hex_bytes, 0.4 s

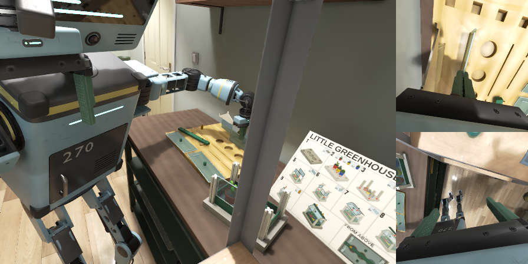R -189 134 251, 0 100 0, -50 0 -86, 110. L 267 515 1010, 0 100 0, -87 0 -50, 2. Base. Camera 600, 3 44 90, 100 -7 0

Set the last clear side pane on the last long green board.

8008008008008008000008AE8746128018027E4FFF800800800
